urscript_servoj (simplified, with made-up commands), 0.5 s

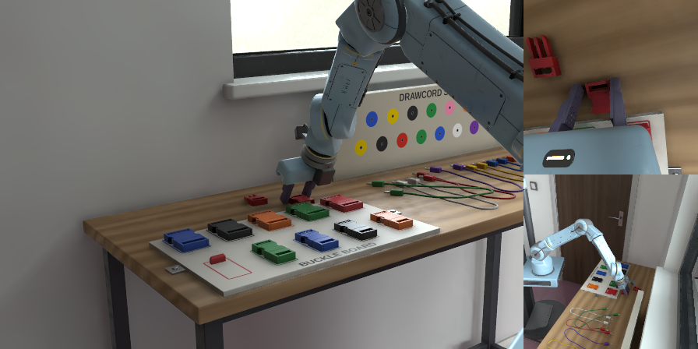R joints 13 50 -21 88 45 25 128, 671 -292 817, 46 -18 -87, -37 -93 0, 41. Torso joints 430. Base. Camera -1 738 1160, 58 -78 -24, -80 -60 -3
servoj([0.2333, 0.8643, -0.3674, 1.5281, 0.7878, 0.4321, 2.2263])
rq_move(109)
set_torso([0.430])
set_base([0.000, 0.000, 0.0000])

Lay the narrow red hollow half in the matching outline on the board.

servoj([0.2321, 0.8637, -0.3669, 1.5303, 0.7890, 0.4301, 2.2265])
rq_move(173)
set_base([0.000, 0.000, -0.0002])
